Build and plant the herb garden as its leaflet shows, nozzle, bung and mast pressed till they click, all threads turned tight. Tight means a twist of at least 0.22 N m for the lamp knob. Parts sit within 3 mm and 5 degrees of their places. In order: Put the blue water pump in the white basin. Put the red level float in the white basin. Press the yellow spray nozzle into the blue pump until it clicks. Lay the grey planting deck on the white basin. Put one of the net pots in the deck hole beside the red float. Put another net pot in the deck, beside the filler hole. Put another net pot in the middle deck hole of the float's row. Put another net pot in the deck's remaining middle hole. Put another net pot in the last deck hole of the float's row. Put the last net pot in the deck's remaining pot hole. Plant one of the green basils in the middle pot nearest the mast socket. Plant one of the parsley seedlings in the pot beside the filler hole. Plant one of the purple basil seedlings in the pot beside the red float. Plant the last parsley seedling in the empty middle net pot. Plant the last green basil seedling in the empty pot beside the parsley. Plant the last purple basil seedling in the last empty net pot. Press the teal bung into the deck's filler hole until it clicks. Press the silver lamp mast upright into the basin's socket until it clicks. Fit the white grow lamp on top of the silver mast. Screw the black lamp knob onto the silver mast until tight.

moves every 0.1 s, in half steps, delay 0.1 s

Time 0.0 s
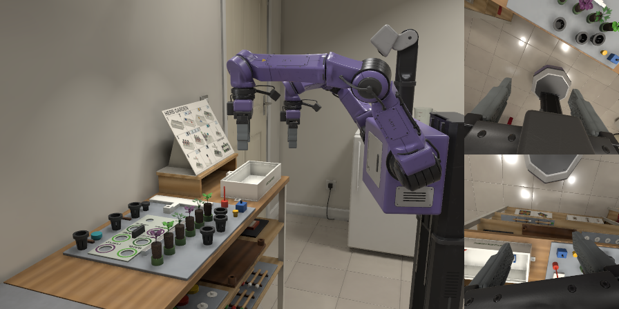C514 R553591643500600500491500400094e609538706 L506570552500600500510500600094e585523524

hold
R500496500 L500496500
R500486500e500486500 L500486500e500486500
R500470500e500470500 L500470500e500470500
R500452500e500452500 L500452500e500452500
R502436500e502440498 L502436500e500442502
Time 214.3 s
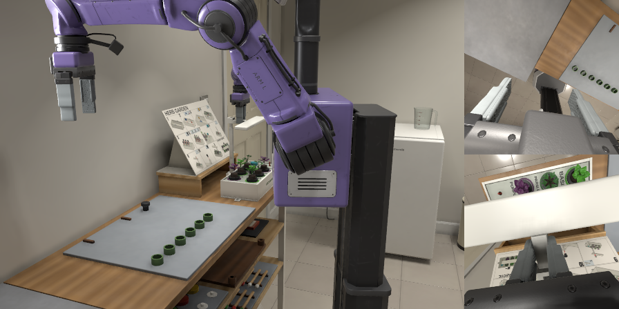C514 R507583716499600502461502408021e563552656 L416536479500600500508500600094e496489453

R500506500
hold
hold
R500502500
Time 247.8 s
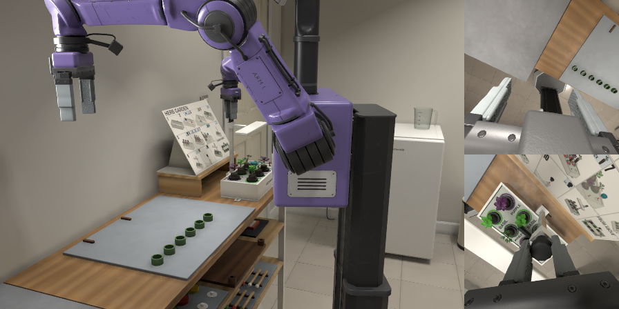C514 R497578721501600499452501587032e547548659 L416537479500600500508500600094e496489453

hold
hold
hold
R500500500
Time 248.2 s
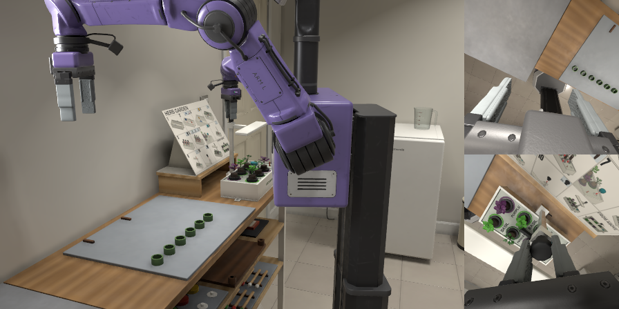C514 R497578721501600499454501589032e547548659 L416537479500600500508500600094e496489453

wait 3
R502500500500500500511
hold
R502500500500498500500
R500500500500464500500
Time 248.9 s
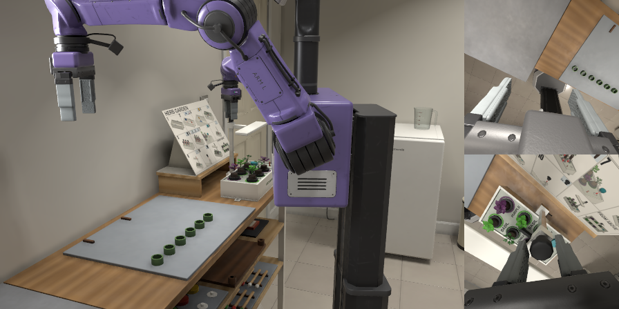C514 R497578721501600499454501589043e547548659 L416536480500600500508500600094e496489453

R500502500500420500500
R500502500500380500500
R500500500500360500500
R500500500500352500500
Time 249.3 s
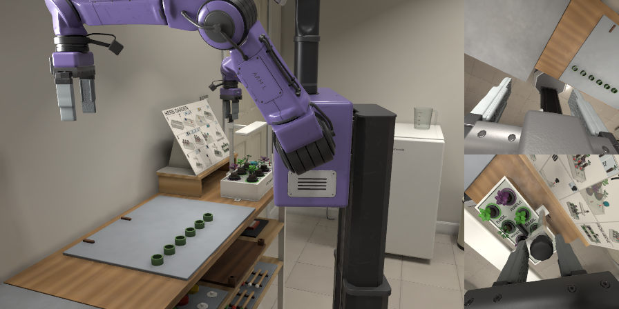C514 R497578721501600500430501572043e547548659 L416536480500600500508500600094e496489453

R500500500500348500500
R500500500500346500500
R500500500500346500500
R500500500500346500500
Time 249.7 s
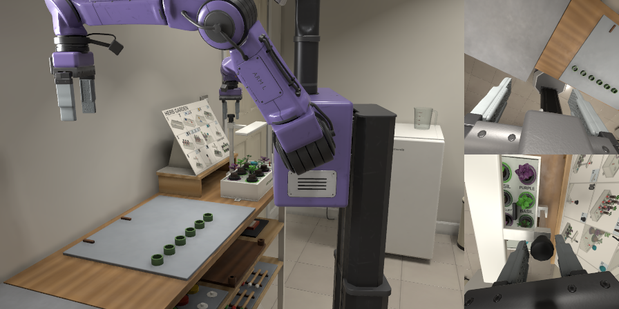C514 R497578721501600501400501492043e548549659 L416536480500600500508500600094e496489453

R500500500500348500500
R500500500500348500500
R500500500500348500500
R500498500500346500500
